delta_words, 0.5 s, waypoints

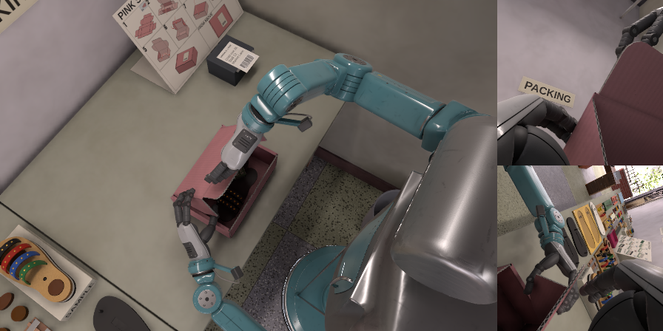R -54 730 328, -33 91 27, -51 7 -85, 96, tips 15 -12 123, 21 104 125, 4 106 125. L -122 867 268, 23 21 95, 69 66 -31, 62, tips 16 -13 124, 21 -89 125, 4 -90 125. Base. Camera 1818, -1 92 39, 100 1 0

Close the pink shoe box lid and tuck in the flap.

R right 16 down 11 near 6 tipaway 0t500501500i500502500m500500500 L right 0 tipaway 0 close 15t500482498i500517499m500511499
